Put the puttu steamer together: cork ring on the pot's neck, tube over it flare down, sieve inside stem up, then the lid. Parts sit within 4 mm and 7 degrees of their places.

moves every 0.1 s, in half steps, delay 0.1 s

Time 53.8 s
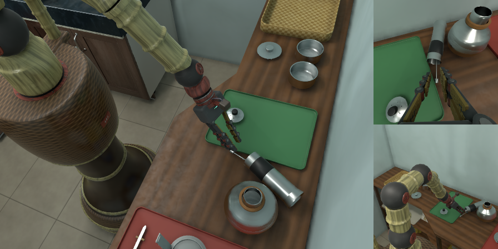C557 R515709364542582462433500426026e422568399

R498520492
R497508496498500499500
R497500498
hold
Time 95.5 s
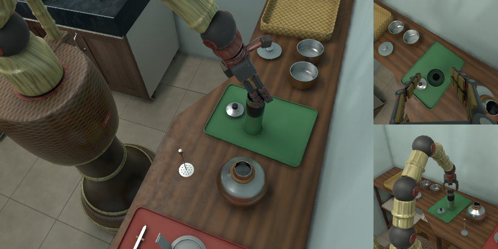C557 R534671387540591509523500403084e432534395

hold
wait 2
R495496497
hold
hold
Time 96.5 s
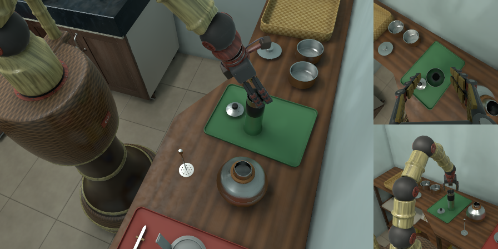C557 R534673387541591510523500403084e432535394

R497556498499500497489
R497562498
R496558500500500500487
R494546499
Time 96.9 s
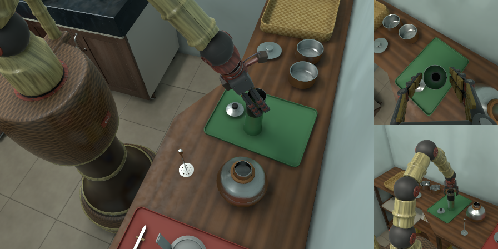C557 R534685387542590510523500403075e437542393

R495530497
R497512498
hold
hold
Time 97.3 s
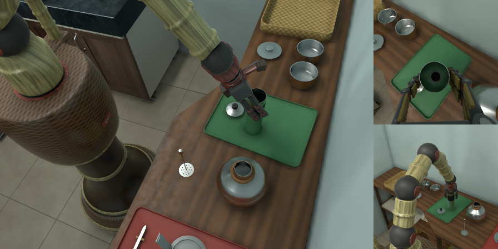C557 R534691387541590510523500403071e439547393

R497496498500500500481
hold
hold
hold
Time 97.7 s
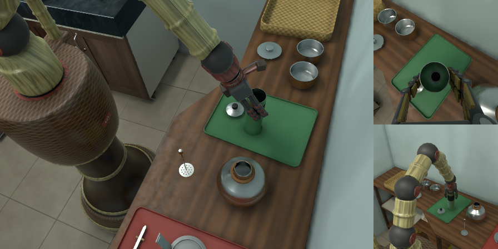C557 R534691387541591510523500403071e439547393

hold
hold
hold
hold
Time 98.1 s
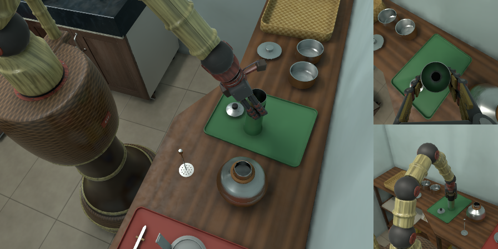C557 R534691387541591510523500403059e439547393

hold
R497498498500500500504
hold
hold
hold
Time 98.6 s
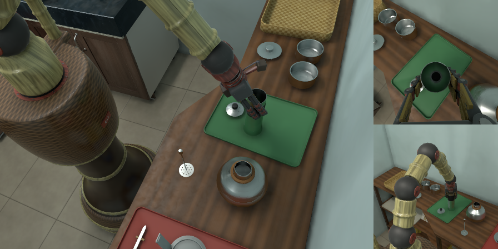C557 R534691387541591510523501403059e439547393

hold
hold
hold
R497482498498502499500
R497464496498504499500
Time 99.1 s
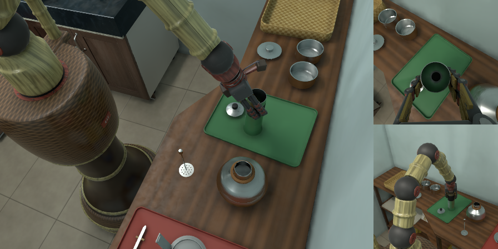C557 R534691387541591510523501403059e439547393

R498434492501506498500
R491416483500510500500
R487404463500512500500
R481406444500512500500
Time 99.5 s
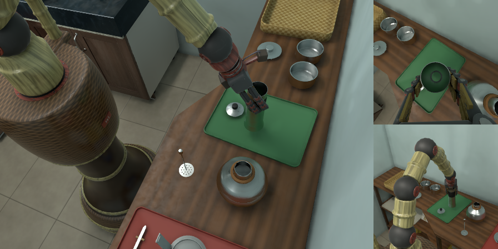C557 R533678385542591507517500401059e435539393

R478418424500512500500
R476430411500512500500
R473442405500512500500
R472444402500512500500
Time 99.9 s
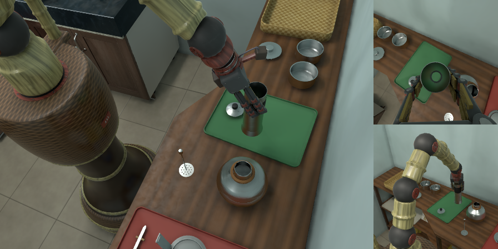C557 R529663369542591504509500400059e426529389

R470446403500512500500
R472444402500512500500
R472444402500512500500
R471450404499512502500
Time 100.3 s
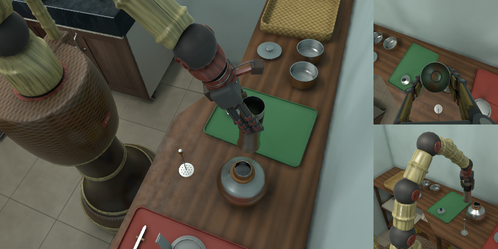C557 R523652349542591501501501400059e419524383

R473474416497514501500
R478502433497514501500
R487522463498510499500
R494524485500506500500
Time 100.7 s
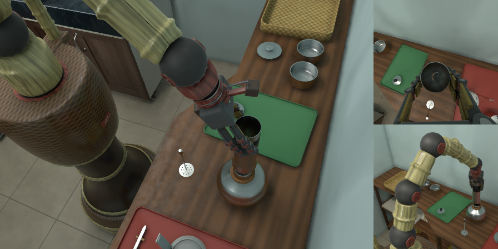C557 R518649333541591496492500400059e415523378

R497516501
hold
hold
R497494501
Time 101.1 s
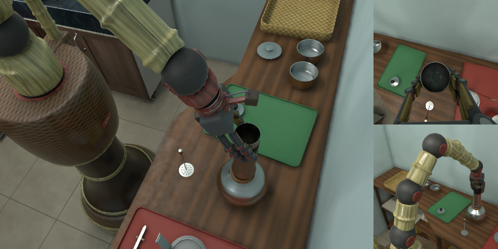C557 R518653333541591496490500401059e417525377

hold
hold
hold
hold
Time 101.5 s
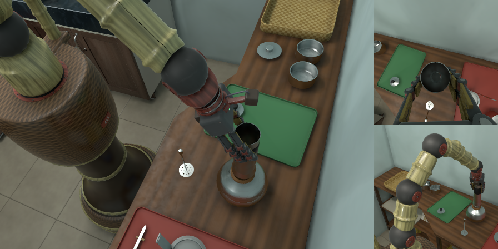C557 R518653332541591496490500401059e417525376

R498494503
hold
hold
R497496501
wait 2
R495498502
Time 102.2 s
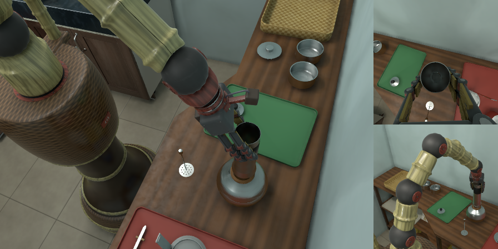C557 R518653333541591496490500401059e417525377

R492502502499500497500
R495506502
R495506502
R497508501
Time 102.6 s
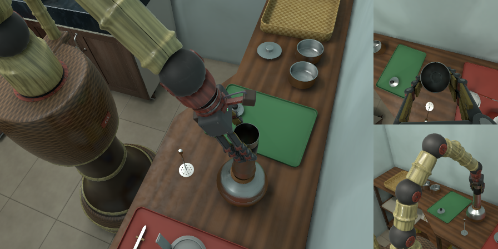C557 R518654333542590496490500401059e417525377

R497508501
R497506501
R496506500
R495506502
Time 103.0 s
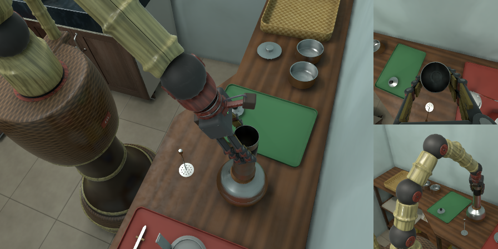C557 R518657333542591496490500401059e418526376

R497506501
R497506501
R497506501
R497504501
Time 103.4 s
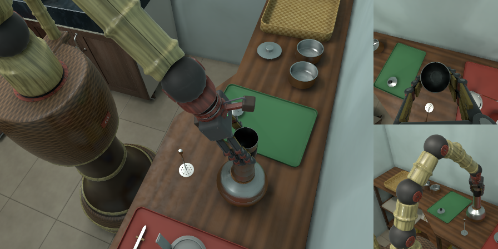C557 R518659333542591496490500401059e419527376

R497502501
R497504501
R497504501
R497496501
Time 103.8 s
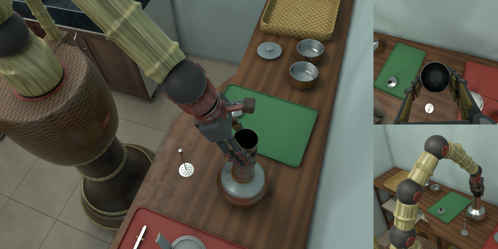C557 R518660333542590496490500401059e419528375

hold
hold
hold
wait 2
R497496501500500500514
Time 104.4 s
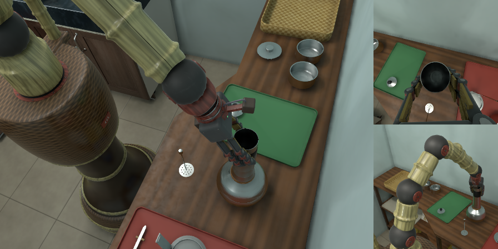C557 R518660333542591496490500401059e419528375

hold
hold
hold
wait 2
R497498501
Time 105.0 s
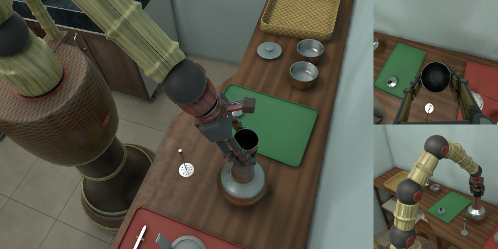C557 R518660333542591496490500401066e419528375

hold
hold
hold
R497482501499500502500
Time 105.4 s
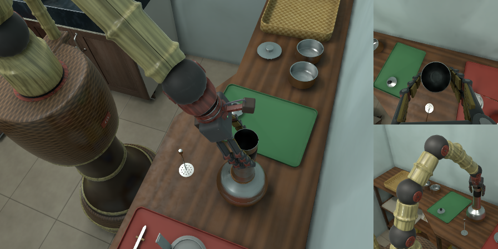C557 R518660333542591496490500401073e419528375

R497464501500500504500
R497438501502500505500
R496422500502500508500
R498402499500502512500
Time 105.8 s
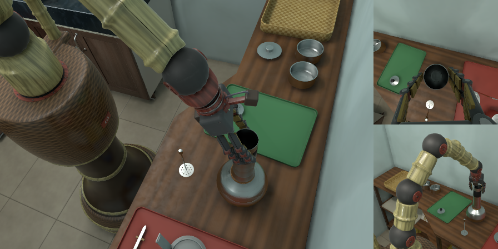C557 R517652333539592496490500401073e417525377

R492400502499502513492
R465430513501502514500
R433472525502500517483
R414516530502500517500
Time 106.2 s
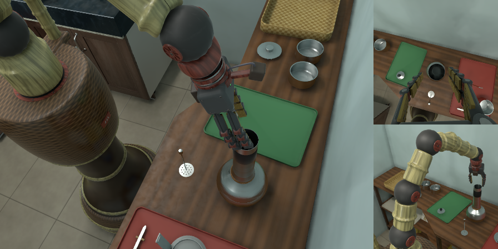C557 R513636335530595496489500401072e412519381

R411540533503500515477
R408556533504502514500
R412558531502502513482
R414560530501500514500
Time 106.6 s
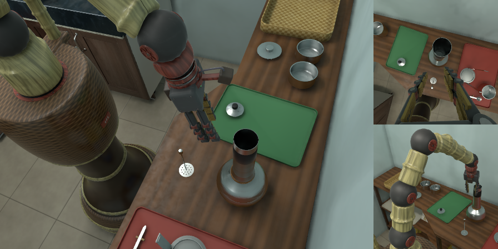C557 R495645342521598497488500401045e406516384

R419562530501500514488
R427570528501500514500
R439576523502502513500
R454578516502500513500
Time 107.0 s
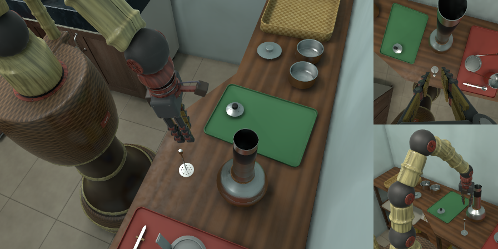C557 R480659348511599498488500401031e405517385

R466578511502500513500
R477578508500500512500
R486570504500502509500
R492552502501502507500
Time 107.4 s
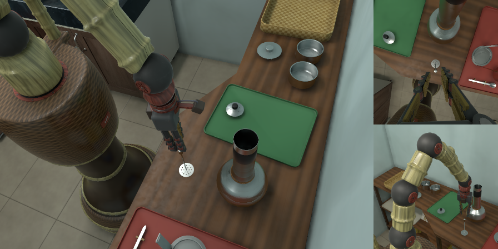C557 R474674349504600499487500401031e413523381

R495532502
R497514501
R497504501500500500500
hold
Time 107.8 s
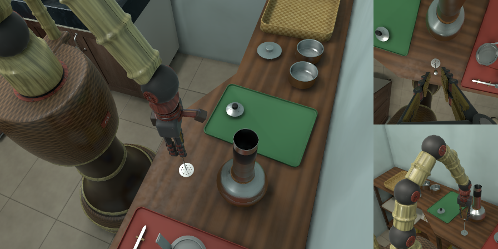C557 R474683350500600500487500401031e419528378

hold
hold
R496506500500500500494
R491516500500500500490
R491522500
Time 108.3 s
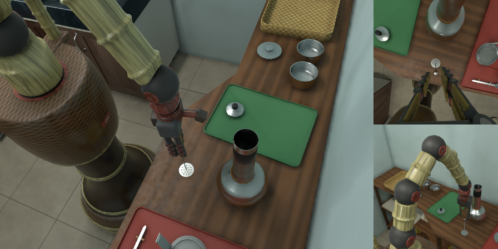C557 R474683350500600500487500401031e420529378

R496520500
R500512500
hold
R497496501
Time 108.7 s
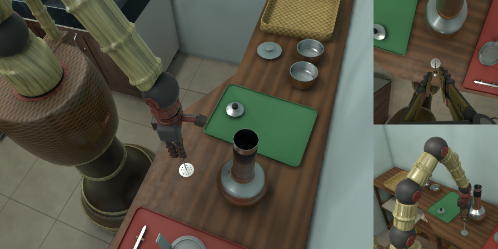C557 R473688350500600500487500401021e422531376

R496496500500500500487
R497496501
hold
hold
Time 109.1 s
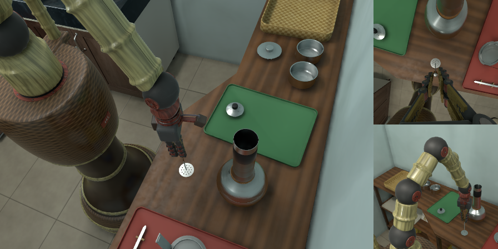C557 R473688350500600500487500401014e422531376

hold
R497496501500500500496
hold
hold
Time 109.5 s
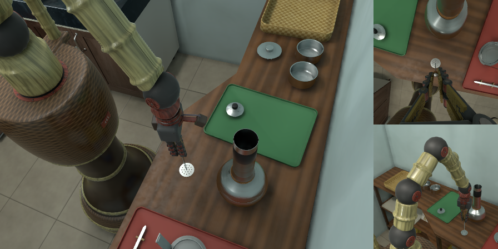C557 R473688350499600500486500401011e422531377

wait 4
R498482499
R499464497
R504438497501498498500
R509420496
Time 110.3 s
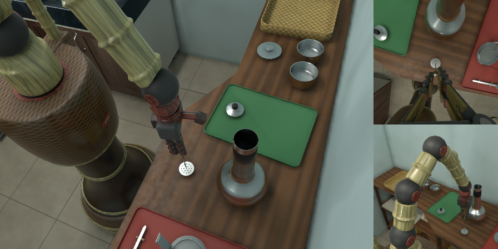C557 R473683350500600500487500401012e420529377

R521406491
R532400488
R537398487499498502500
R540398486
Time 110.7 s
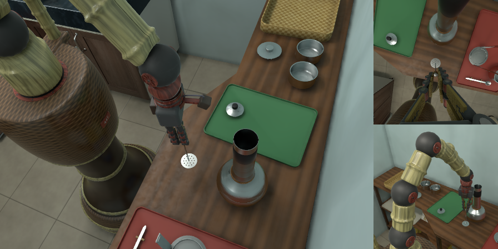C557 R478664348500600500487500401012e412522381

R540398486
R538398485
R537398484
R537398484
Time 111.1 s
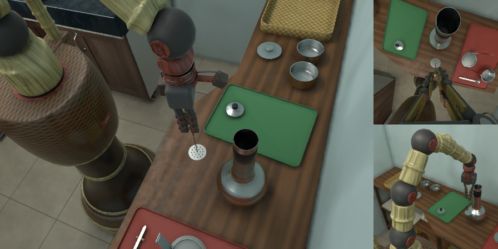C557 R485646345499600500488500401012e408517384

R538398485500498500500
R538400485
R538400485
R538402485
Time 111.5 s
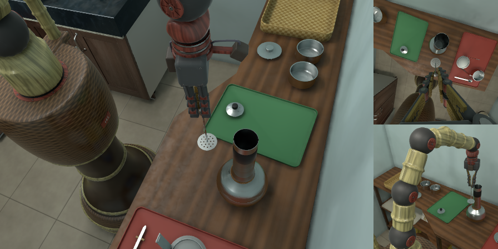C557 R495623342499600500489500401012e407515385

R535408487501498498500
R526422490
R518444492
R510464494
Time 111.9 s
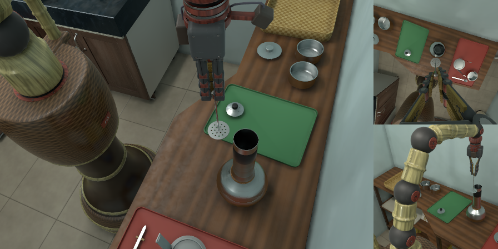C557 R501607339500600500490500400012e408516385

R504480497
R500490500
hold
hold
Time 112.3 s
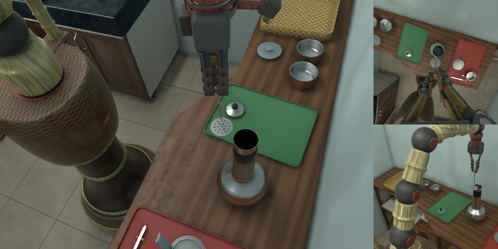C557 R503602339500600500490500400012e409516384

hold
R513498493499500502500
R530498487
R550500480
R560504479501500503500
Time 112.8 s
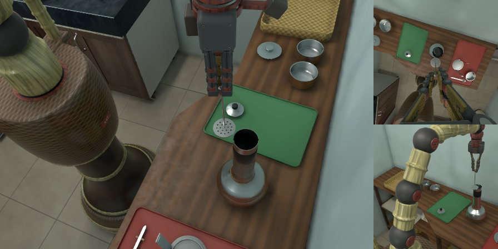C557 R505602338499600500490500400012e413518383

R552506481
R538512485499500502500
R516514493
R501518498
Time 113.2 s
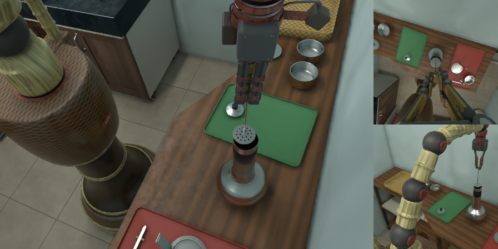C557 R517605333497600500490500400012e424526378

R495518502
R496522500
R499534502
R499548502
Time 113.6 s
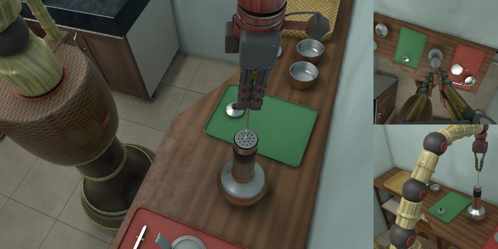C557 R518609333497600500490499400012e425527378

R499560502498500499500
R496566503
R495568504497500501500
R495568504497500501500
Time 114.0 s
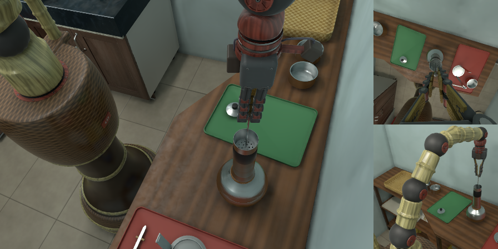C557 R518622333497600499490499400012e427529378

R497568505
R496566503498500499500
R496552503
R496534503498500499500
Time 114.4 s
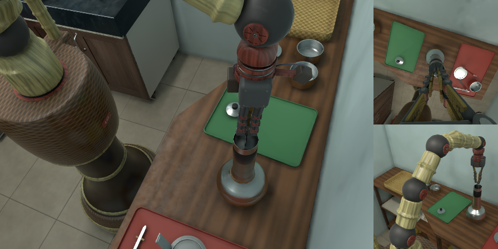C557 R518635334496600498490498401012e430532377

R496514503
R496504500
R497498501
hold
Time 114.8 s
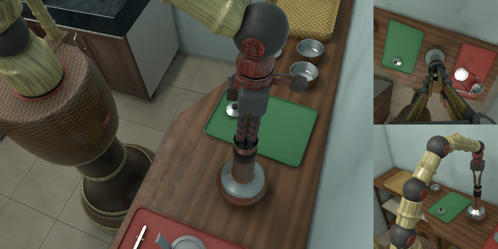C557 R518642334497600497490497401012e431533377

hold
R498496499
hold
hold
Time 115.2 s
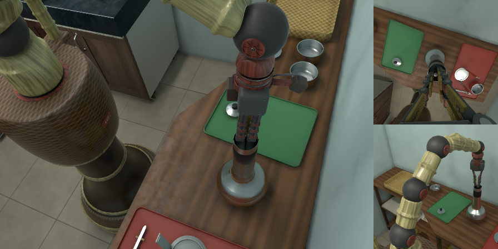C557 R518642334497600497490497401012e431533377

R496496500
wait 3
R497498498
R497502498
R496506500
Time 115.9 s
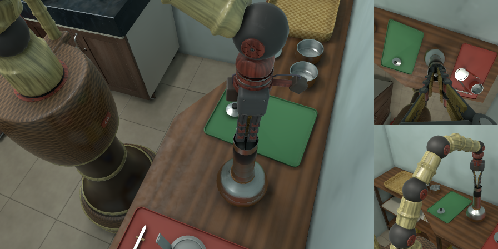C557 R518642334497600497490497401012e431533377

R496508500
R497508501
R497508501
R497508501
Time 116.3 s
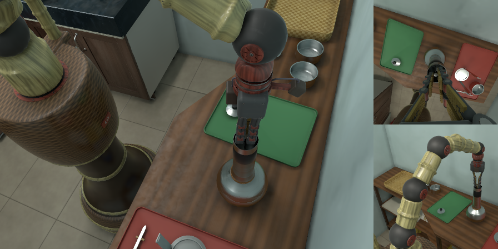C557 R518644334497600497490497401011e431534376

R498508499
R498506499
R496506500
R496506500
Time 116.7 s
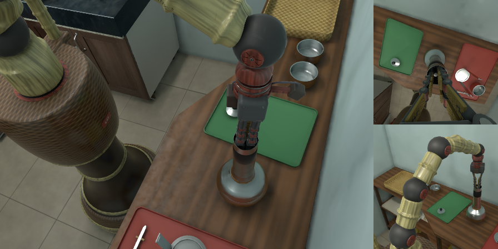C557 R518647334497600497490497401011e432535376

R496508500
R497508501
R497506501
R497504501
